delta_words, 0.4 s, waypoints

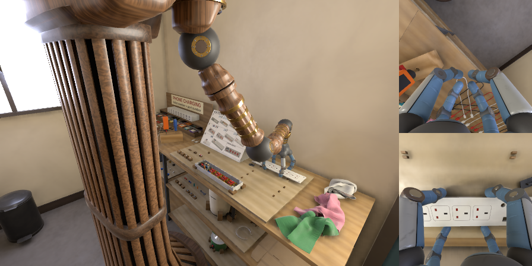R 494 643 1003, 0 100 0, 10 0 100, 127, tips 0 -73 179, 73 0 179, 0 74 179, -72 0 179. L -439 547 1493, 0 100 0, -76 0 -65, 24, tips 0 22 179, 21 0 179, 0 -21 179, -22 0 179. Camera 677, 0 37 93, 100 0 0

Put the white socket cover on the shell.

R right 1 up 3 close 22t500510498i485501498m500485498r515500498 L right 0 open 1t500500500i500500500m500500500r500500500
